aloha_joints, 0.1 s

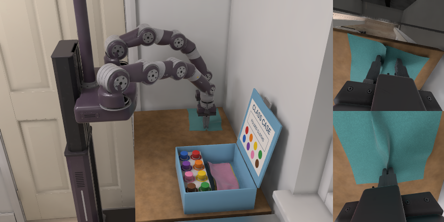R joints -33 95 -8 47 0 46 -56, 510 106 13, 0 0 -100, 100 0 0, 2. L joints 11 72 21 56 -1 31 80, 530 279 13, 0 0 -100, 100 0 0, 36. Torso joints 880. Base. Camera 155 -1471 1009, 8 87 -49, 100 -10 -1
[0.185, 1.252, 0.364, 0.979, -0.012, 0.549, 1.394, 0.38, -0.582, 1.659, -0.132, 0.815, -0.006, 0.799, -0.981, 0.02, 0.880, 0.000, 0.000, 0.000]

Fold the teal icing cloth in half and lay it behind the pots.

[0.186, 1.263, 0.361, 0.972, -0.015, 0.558, 1.396, 0.30, -0.581, 1.667, -0.134, 0.807, -0.008, 0.804, -0.980, 0.06, 0.879, 0.000, 0.000, 0.000]
